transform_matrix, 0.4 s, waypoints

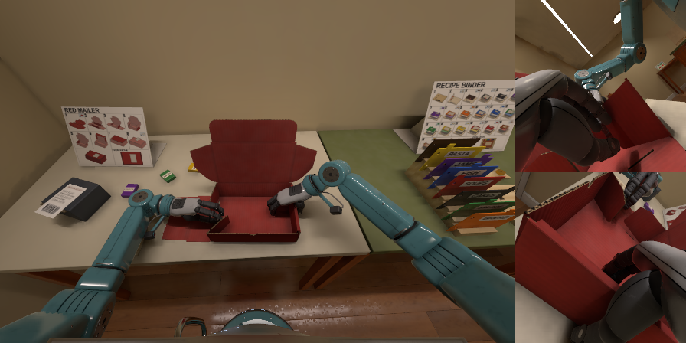R 446 -96 16, 0 3 -100, 5 100 3, 62, tips 15 9 125, 21 88 125, 4 83 125. L 406 127 48, -4 -77 -64, 4 64 -77, 19, tips 15 -29 124, 21 -64 126, 4 -64 125. Base. Head 0 48. Camera 138 0 565, 67 0 -74, 0 -100 0
right matrix: -0.999 0.050 0.005 0.446 0.050 0.998 0.026 -0.096 -0.003 0.026 -1.000 0.016; gripper: 0.062; thumb: 0.015 0.009 0.125; index: 0.021 0.088 0.125; middle: 0.004 0.083 0.125
left matrix: -0.998 0.040 -0.040 0.406 0.056 0.640 -0.767 0.127 -0.005 -0.768 -0.641 0.048; gripper: 0.019; thumb: 0.015 -0.029 0.124; index: 0.021 -0.064 0.126; middle: 0.004 -0.064 0.125
base: 0.000 0.000 0.000
head: -0.001 0.837

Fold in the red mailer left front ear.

right matrix: -0.999 0.051 0.000 0.445 0.051 0.999 -0.002 -0.098 0.000 -0.002 -1.000 0.006; gripper: 0.043; thumb: 0.015 0.015 0.125; index: 0.021 0.084 0.125; middle: 0.004 0.082 0.125
left matrix: -0.985 0.117 -0.127 0.386 0.173 0.659 -0.732 0.090 -0.001 -0.743 -0.669 0.047; gripper: 0.020; thumb: 0.016 -0.029 0.124; index: 0.021 -0.064 0.125
head: -0.003 0.839
